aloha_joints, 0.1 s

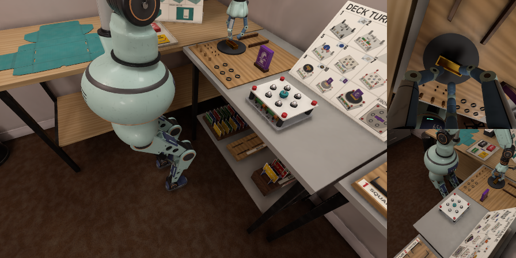R joints -13 29 107 -4 36 107, 446 111 872, 0 -1 -100, 0 -100 1, 35, tips 0 -25 147, 22 12 147, -22 13 146. Torso joints 263. Base. Camera -160 -632 1278, 30 56 -77, 89 -45 2
[-0.235, 0.503, 1.875, -0.071, 0.623, 1.865, 0.24, 0.000, -0.025, 0.147, 0.022, 0.012, 0.147, -0.022, 0.013, 0.146, 0.263, 0.000, 0.000, 0.000]

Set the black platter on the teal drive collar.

[-0.256, 0.542, 1.858, -0.068, 0.595, 1.884, 0.25, 0.000, -0.025, 0.147, 0.022, 0.012, 0.147, -0.023, 0.013, 0.146, 0.263, 0.000, 0.000, 0.000]
